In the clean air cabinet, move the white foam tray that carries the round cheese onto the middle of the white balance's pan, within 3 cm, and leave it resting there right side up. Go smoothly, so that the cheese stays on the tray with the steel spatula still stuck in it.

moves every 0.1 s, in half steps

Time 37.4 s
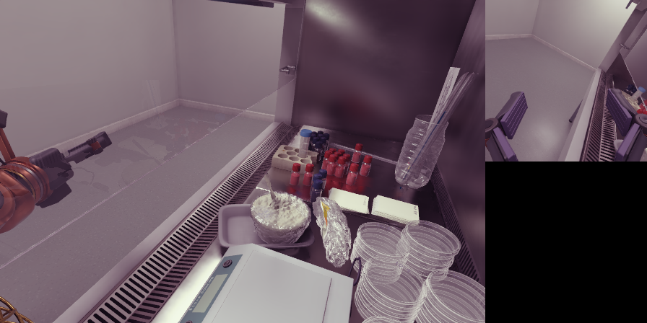C527 R431555367507507599591458496096e391514272

R500500500500500500460
R503502500497502503460
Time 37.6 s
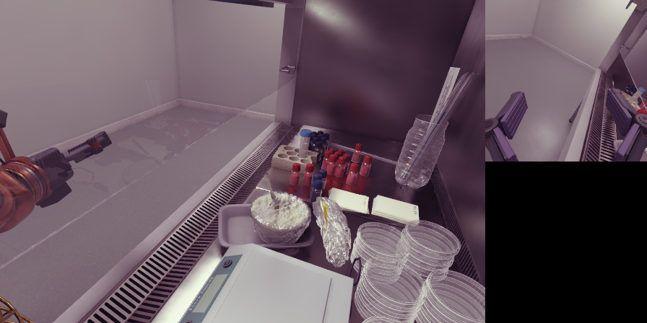C527 R431555367507507599591458496095e391514272

R504504501495504506460
R509508502490508512460
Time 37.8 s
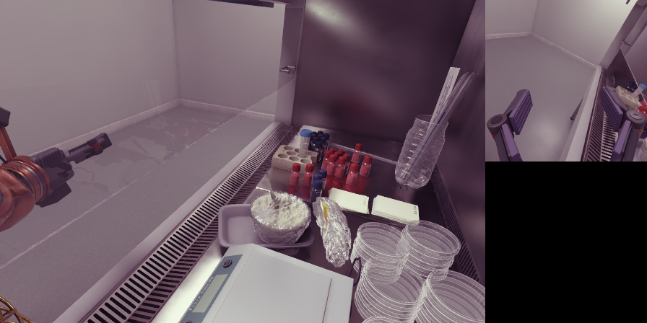C527 R432555368509510599592461496082e391513273

R514512502485512518460
R516514503481516523460e499450523
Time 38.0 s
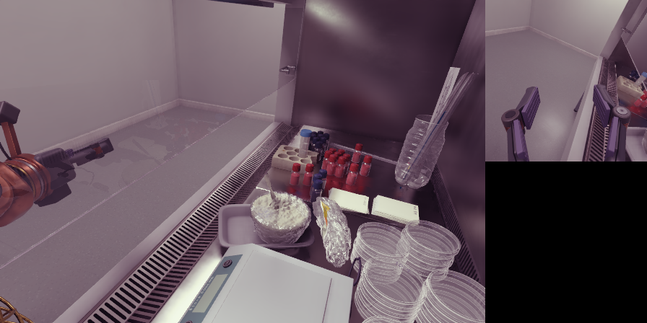C527 R433556368513516598594467493064e391510274

R517516504477518525460
R517518504475520524462
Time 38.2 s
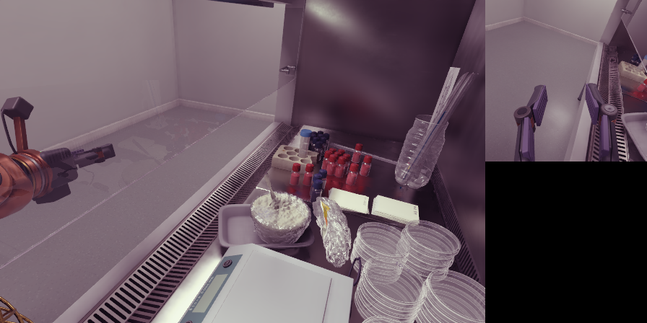C527 R435558368516523596596473491045e391505277

R500500500500500500500
hold
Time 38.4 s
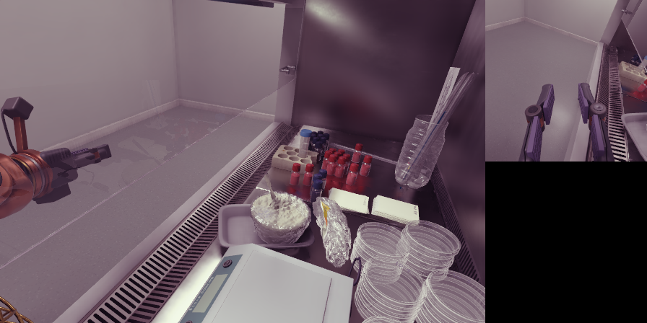C527 R435558368516523596596474490027e391505277

R500500500500500500500
hold
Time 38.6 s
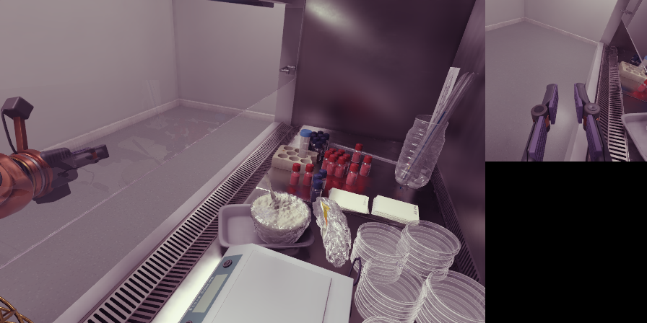C527 R435558368516522596596474490021e391505277

R500500500
R499500502
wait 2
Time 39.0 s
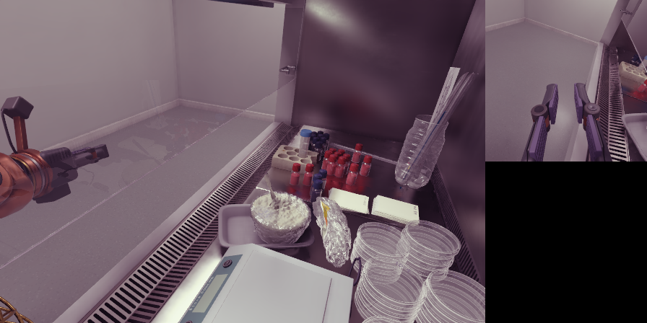C527 R435558368516522596596474490021e391505277

R499500502
R499500502500500500500e495508496
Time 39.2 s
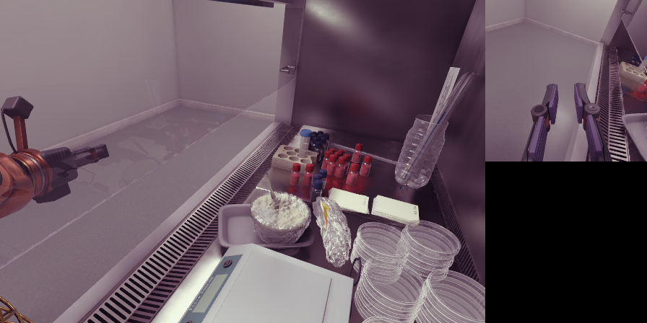C527 R435558368516522596596474490021e391505277

Re491514492
Re489520491
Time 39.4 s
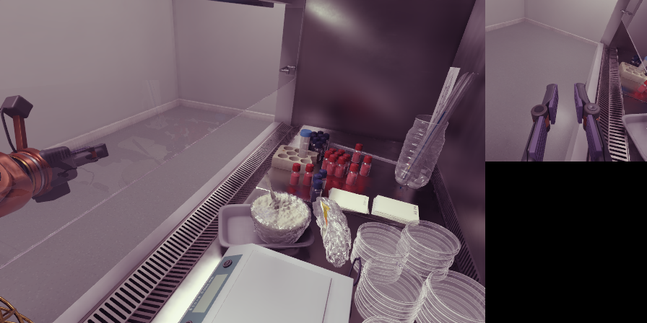C527 R435558368516522596596474490021e390506276

hold
hold
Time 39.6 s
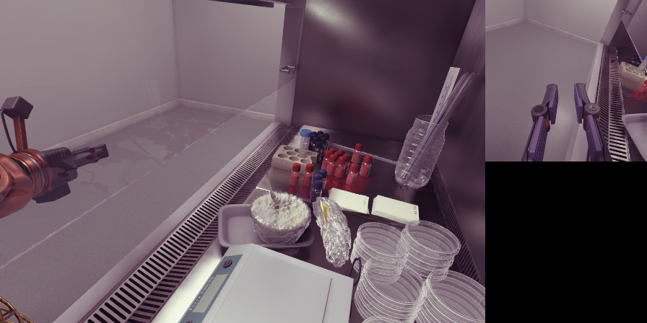C527 R435558368516522596596474490021e390507275

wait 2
R500500500
R500504500
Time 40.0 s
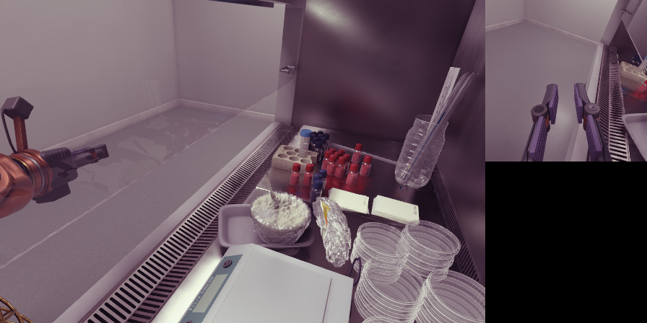C527 R435558368516522596596474490021e390507275

R500514500e500514500
R500526500e500528500
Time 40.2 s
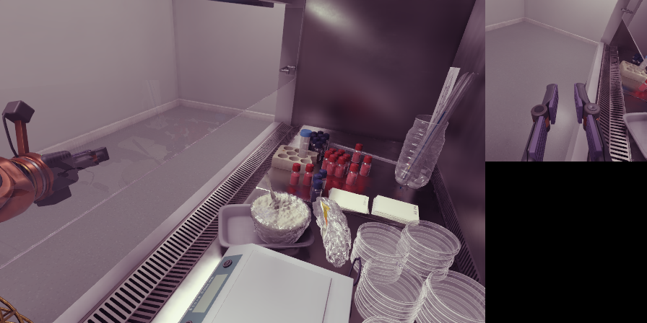C527 R435559368516522596596474490021e390509275

R500538500e500540500
R500550500e503548500
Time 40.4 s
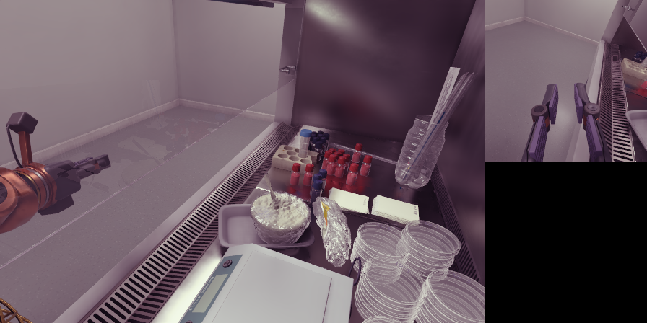C527 R435565368516522596596474490021e390513275

R500554500e503552500
R500550500e501550498
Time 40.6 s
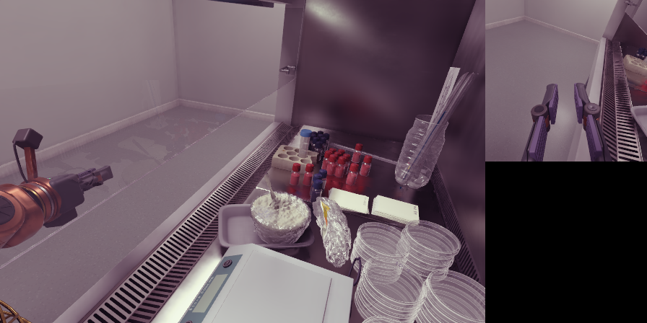C527 R435571368516522596596474490021e390519275

R500546500e500546500
R500544500e500544500
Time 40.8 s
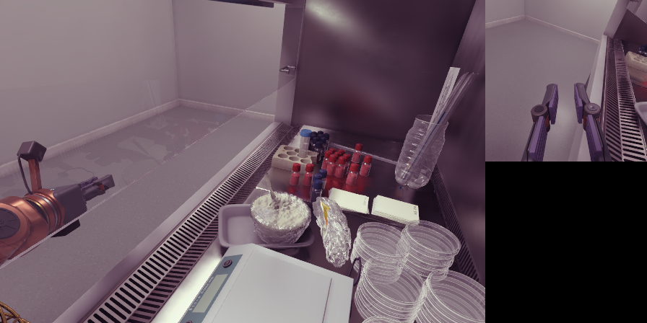C527 R435575368516522596596474490021e390524275

R500542500e500542500
R500540500e500540500
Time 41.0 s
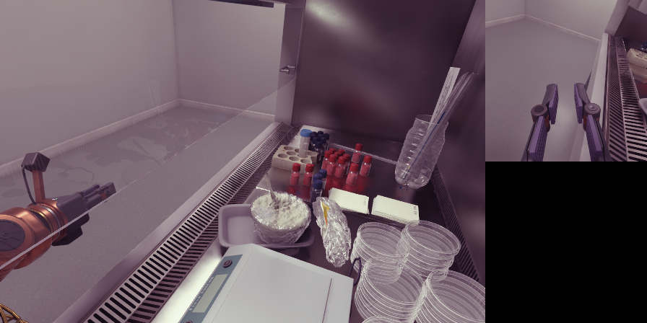C527 R435580368516522596596474490021e390528275

R500538500e499538502
R500542500e500542500
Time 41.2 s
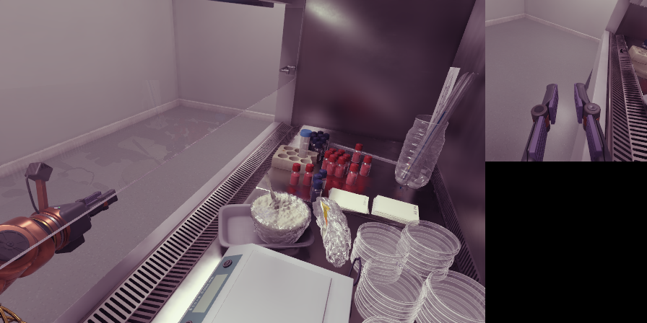C527 R435584368516522596596474490021e390532275

R500544500e500544500
R500542500e500544500
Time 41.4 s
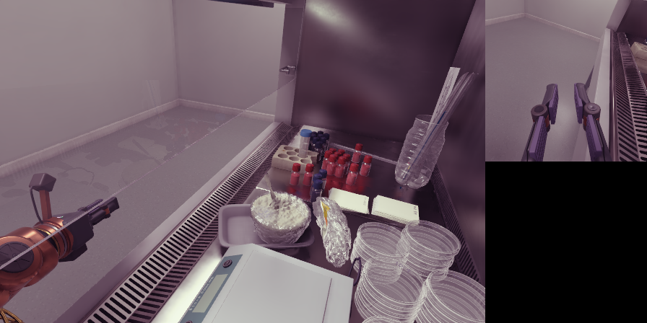C527 R435589368516522596596474490021e390537275

R500534500e496536502
R500522500e496524502
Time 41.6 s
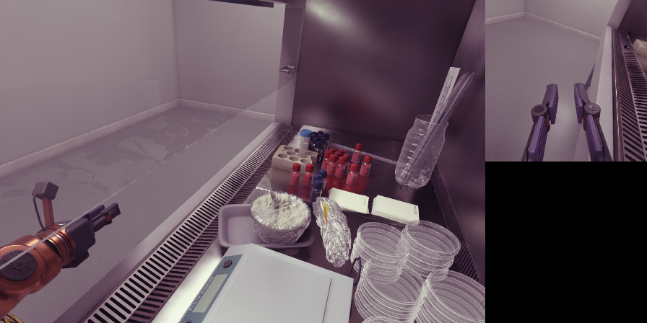C527 R435592368516522596596474490021e390541275

Re499510502
hold
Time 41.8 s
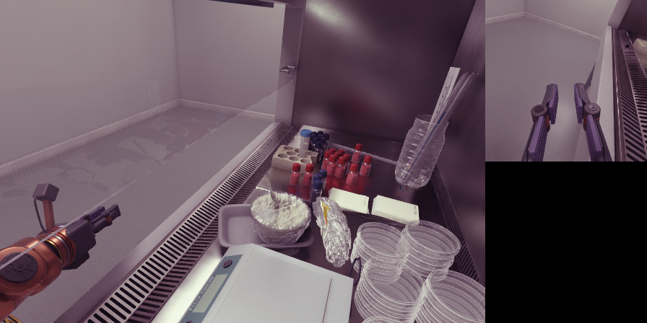C527 R435593368516522596596474490021e389542275

hold
hold
R502502501496504502500
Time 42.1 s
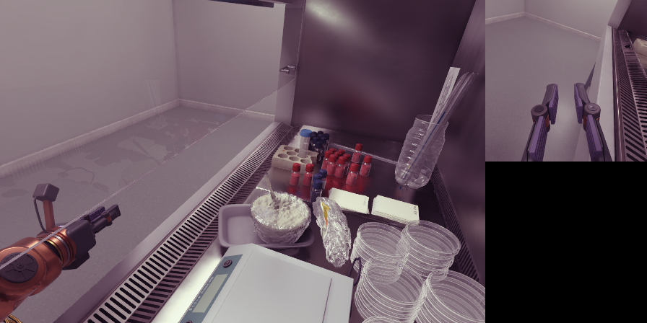C527 R435593368516522596596474490021e390542275

R504500501492508504500
R512498502485514506500
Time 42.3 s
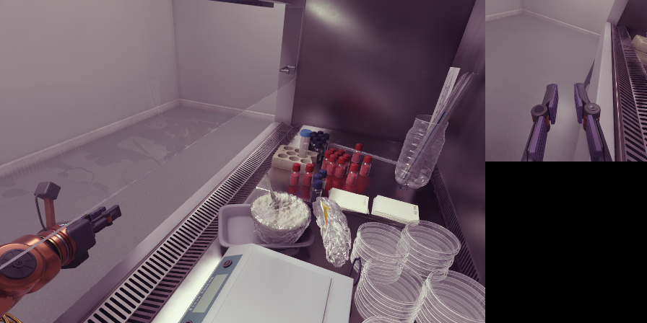C527 R435593369518525595596475488021e389541276

R517498501480520509500
R520498501475524508500
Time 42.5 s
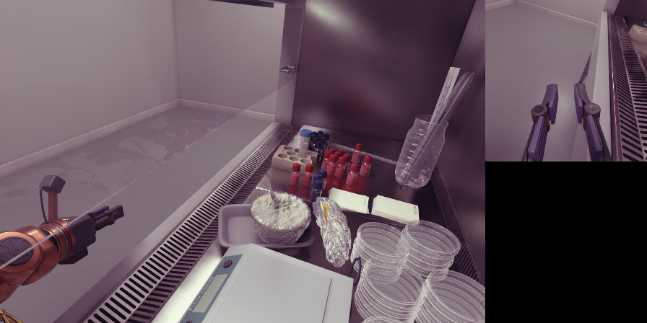C527 R437593369523533592596477484021e387536278

R517498501472524508500
R517496504472526505500
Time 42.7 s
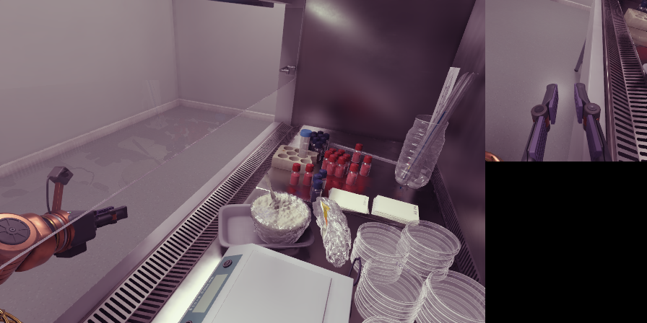C527 R439592369530542586595478478021e385529283

R519496503472526505500
R522496502472528503500
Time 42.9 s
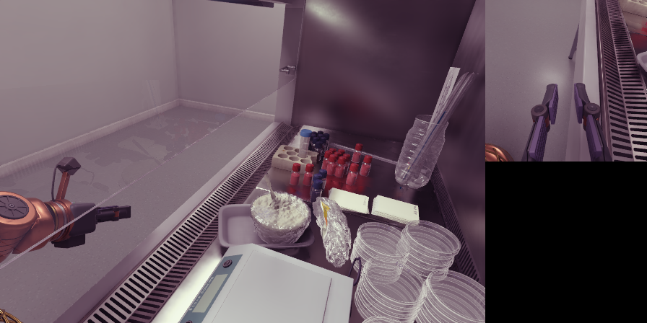C527 R441592369536551578593477471021e383523288

R523496504473528501500
R529496506474530499500
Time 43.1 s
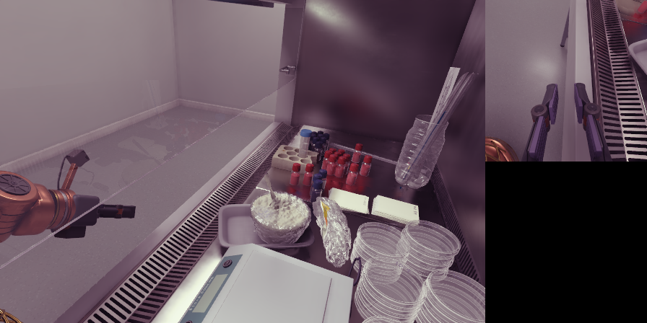C527 R443592369542557571591475466021e381517295

R535494508476530498500
R536494510478532495500
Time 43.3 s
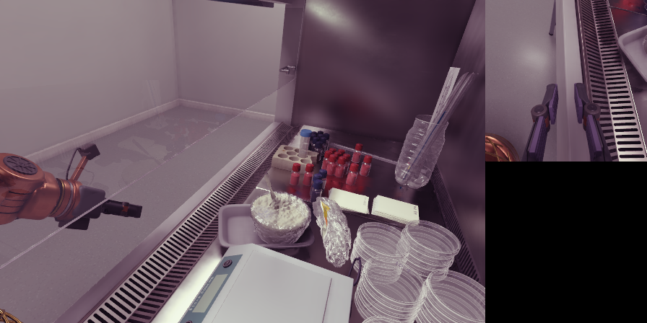C527 R447591370550564558586471458021e381512303

R536492507481534495500
R533492507484534494500
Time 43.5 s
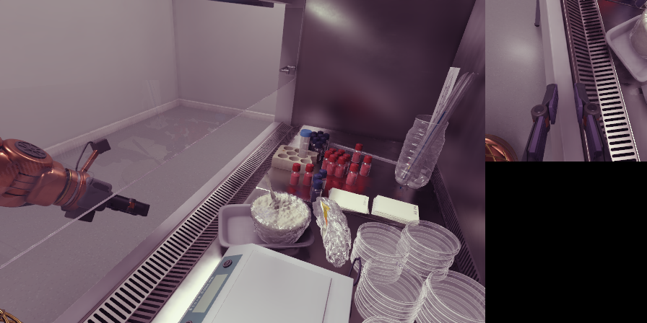C527 R451590371558566548580466450021e381508310

R530492507485536493500
R528492507488536490500
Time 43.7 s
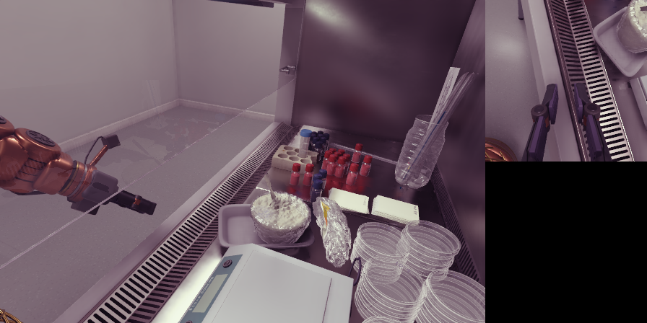C527 R453589371563567539575463445021e382506317

R525492508489536488500
R522492505490536487500
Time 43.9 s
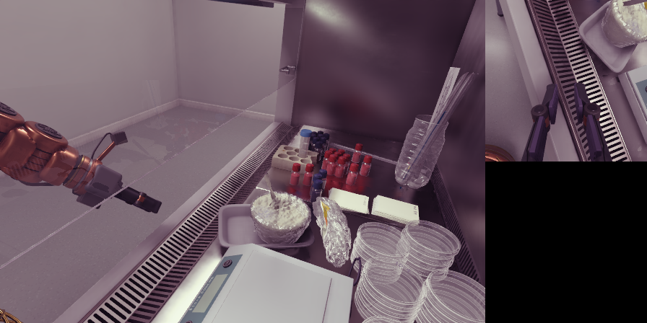C527 R457588371570566528565458437021e384507321

R519492503492536485500e523524538
R516494503496536483500e518510559
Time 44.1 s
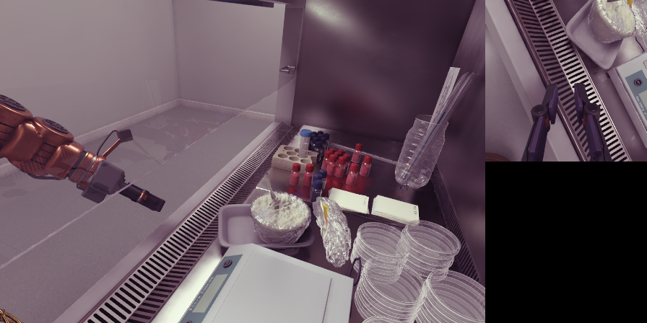C527 R459587372575564517555453431021e386509324

R517494501497534482500e517504574
R522492502497534479500e526518563
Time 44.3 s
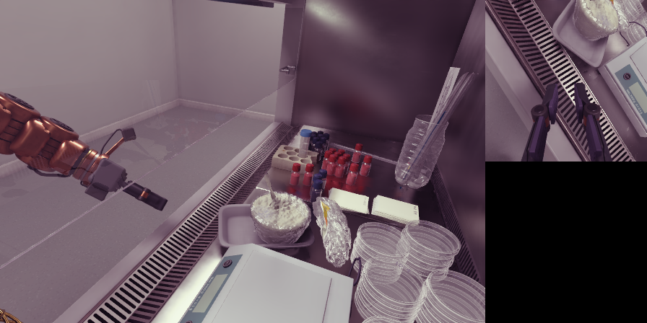C527 R461586372582558504540449424021e387509331

R526494503498532477500e538536548
R529500503501532477500e547546544
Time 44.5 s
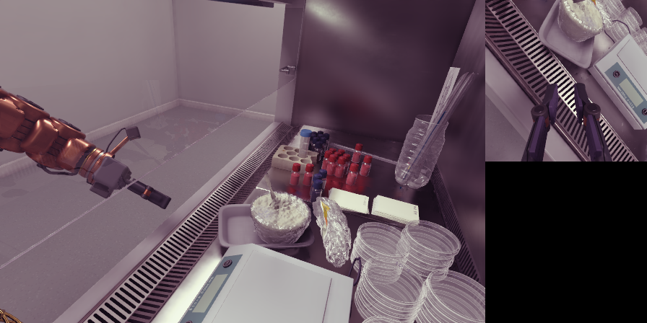C527 R464585372586551494527446420021e391512336

R530502499501530477500
R526502501502524478500
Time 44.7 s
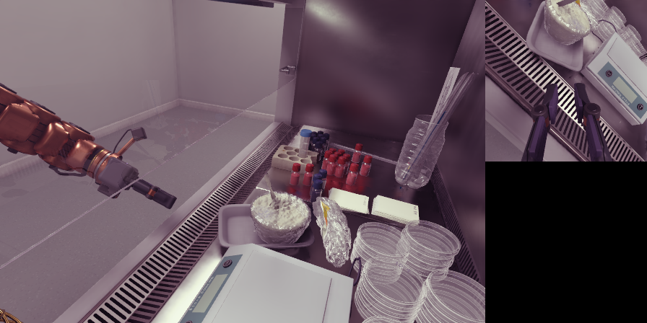C527 R467585371588544485514445418021e395516340

R520506501503518481500
R514506499502514488500
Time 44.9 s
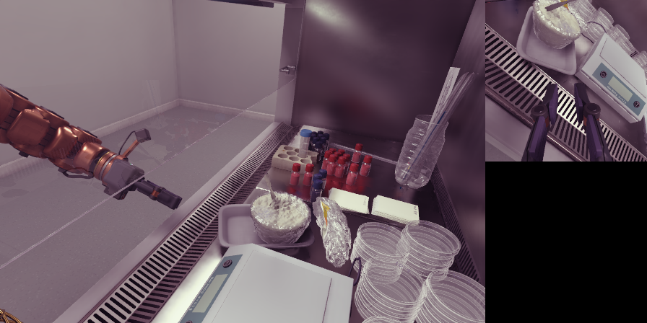C527 R469585371590540481507445417021e398520343

R507502498501508493500
R503502500
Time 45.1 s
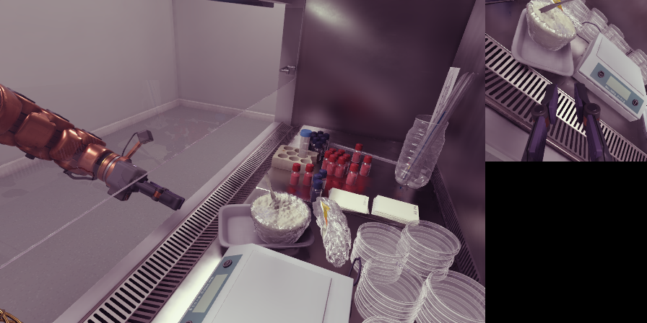C527 R470585371590536477500445416021e399522345

hold
hold
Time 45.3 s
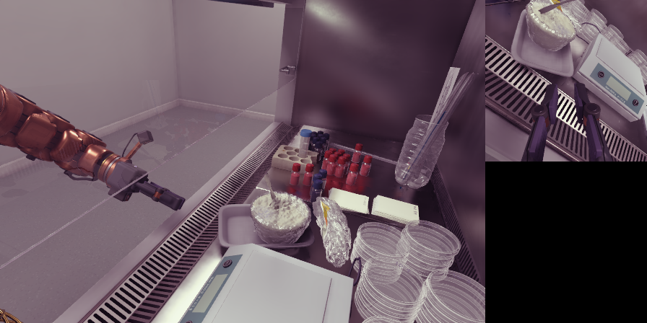C527 R470586371590536477500445416021e400522345

hold
R503504500492496501500
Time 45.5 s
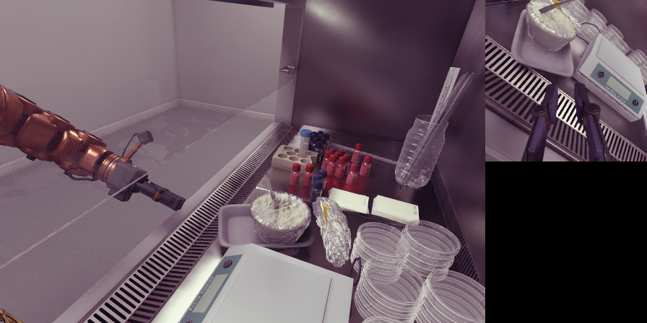C527 R470586371590536477500445417021e400522345

R506508499483490502500
R510516501476484501500
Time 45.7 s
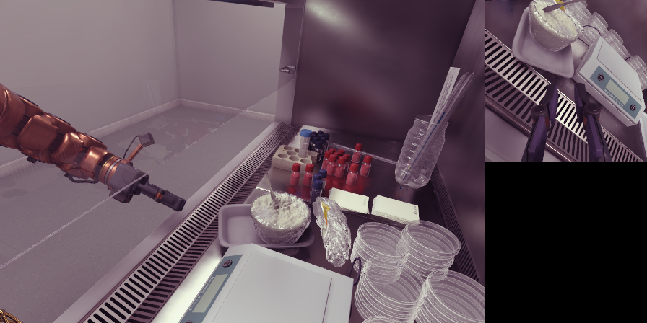C527 R471586371591535477503441420021e400522346

R514522502472480503500
R519526503471478504500
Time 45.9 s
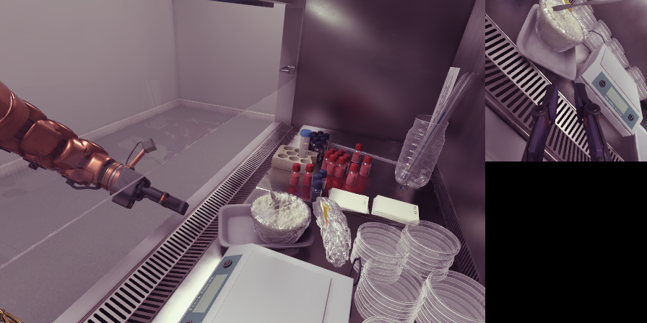C527 R473589371592533481510431428021e401522349

R520522501470478501500
R522522502470478501500
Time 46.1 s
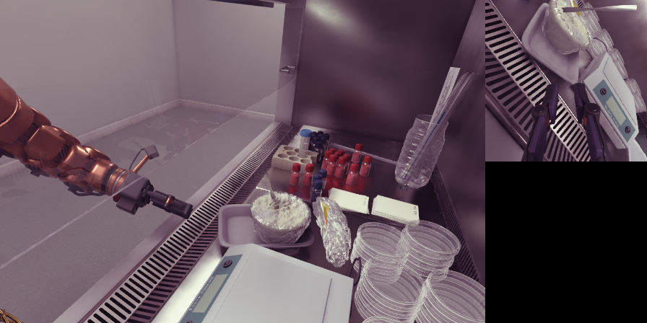C527 R475592371594532485516424438021e401522351

R523522501469478503500e505498528
R523522501469478503500e505498528
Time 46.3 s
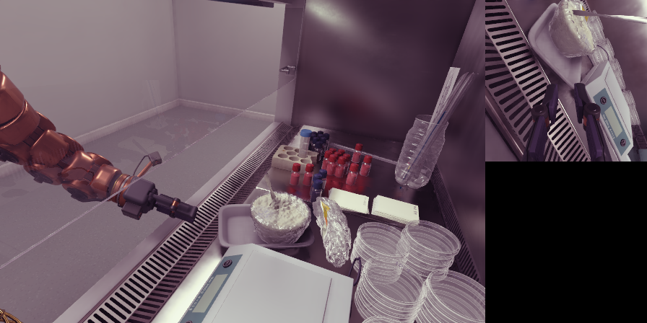C527 R478594371594531489521417448021e402522354

R524520502471478504500e508502528
R526518503471478504500
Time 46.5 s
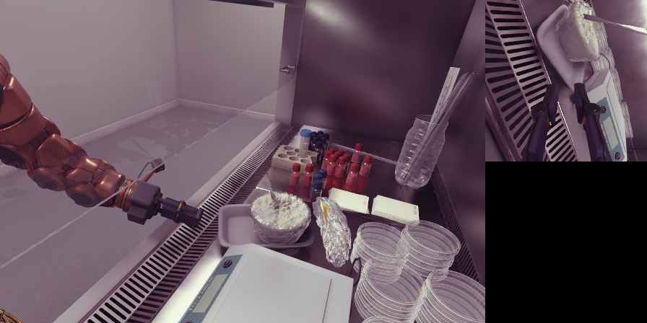C527 R480596372595531493526412459021e403523357

R526516503469478503500
R527514502469478503500
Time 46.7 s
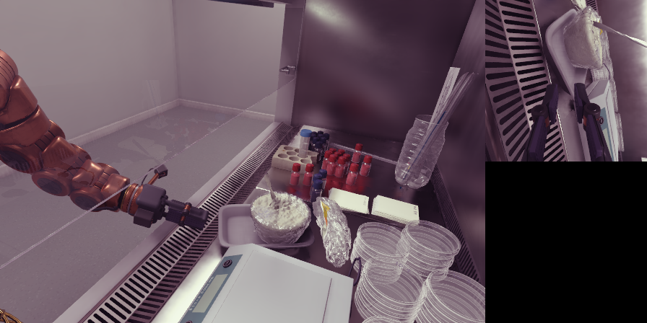C527 R482598372595531496529409469021e404523359

R529512503472478503500
R527510502472478503500
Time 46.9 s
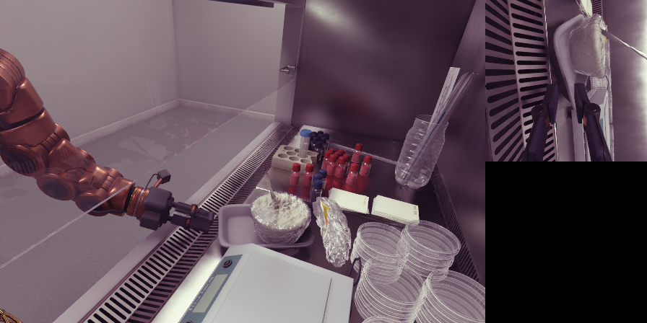C527 R485599372595532500532407481021e406524361

R527506502470480501500
R522504502477484502500
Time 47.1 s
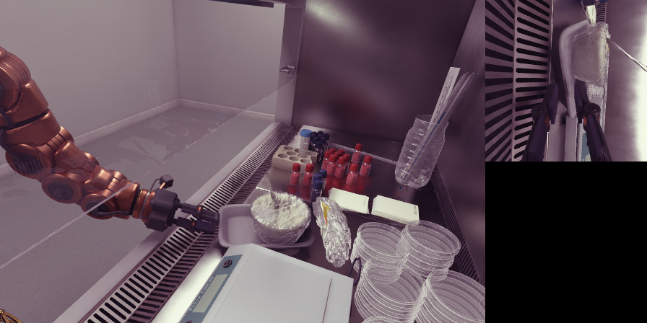C527 R488600373594533504533406494021e407524362

R517504501485488503500
R513502500
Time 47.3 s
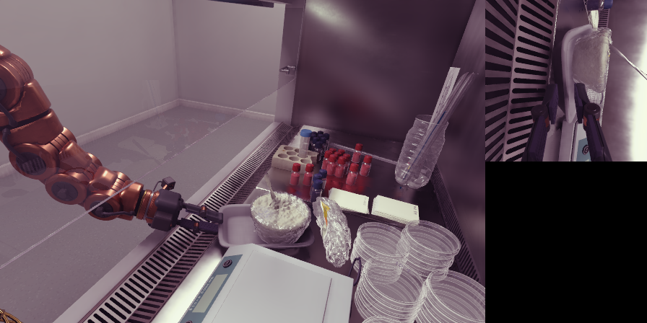C527 R491600373594534507534406502021e407524363

R510502501497498500485
R507502501
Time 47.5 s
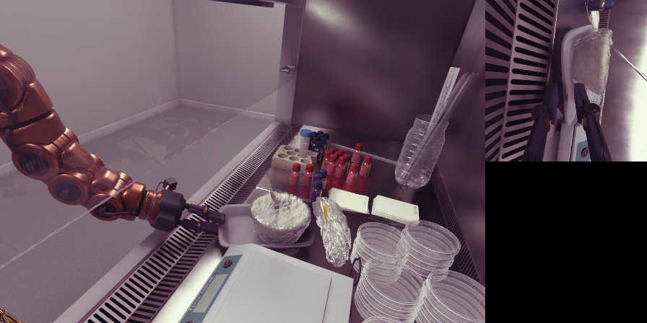C527 R492601373594534507534406502019e408524363

hold
hold
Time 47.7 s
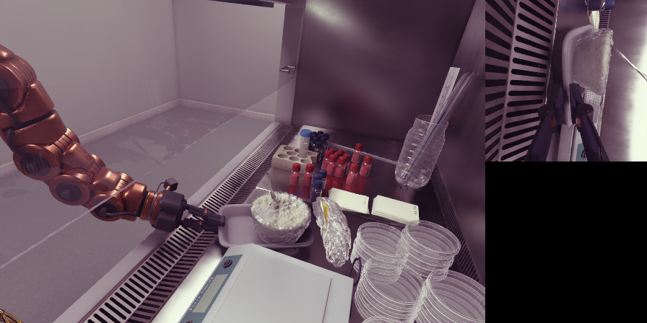C527 R492601373594534507534406502009e408525363

hold
hold
